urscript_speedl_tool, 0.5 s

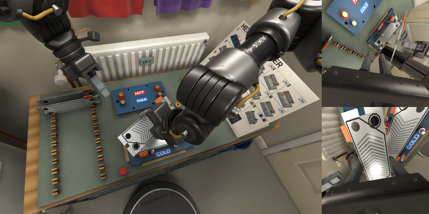R 19 457 182, -42 86 28, 62 50 -61, 75. L -132 404 263, 45 84 -30, 63 -54 -56, 22. Base. Camera 638, 10 87 48, 99 -12 0

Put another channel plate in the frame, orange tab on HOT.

speedl(in_tool([0.024, 0.038, 0.017, -0.46, 0.19, 0.46]), a=5) # right
rq_move(101) # right
speedl(in_tool([-0.099, -0.160, -0.009, 0.45, -0.18, 0.46]), a=5) # left
rq_move(204) # left
set_base([0.000, 0.000, 0.000])
